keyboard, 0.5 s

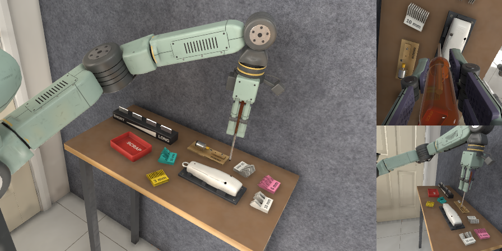R 166 420 662, -2 100 0, -27 0 -96, 25. Camera 1406, 5 55 84, 100 -9 0

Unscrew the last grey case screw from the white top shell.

> d3 s14 e64 x9
